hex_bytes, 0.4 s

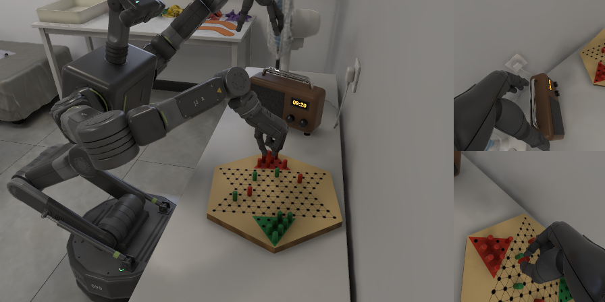R 113 530 758, 0 100 0, 99 0 -13, 1, tips 15 35 124, 17 57 125, 7 45 63, -10 42 56, -22 42 51. L 92 295 1053, 0 100 0, -96 0 29, 96, tips 15 12 123, 21 -106 124, 4 -106 125, -13 -107 122, -28 -104 102. Base. Camera 625, 0 57 82, 100 0 0

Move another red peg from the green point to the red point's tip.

BD985F8087EC7FB7A0FFF8008008008008008008008008008008008008008008007F5800801800800800000800800800800800800800800800800800800800800800800800800
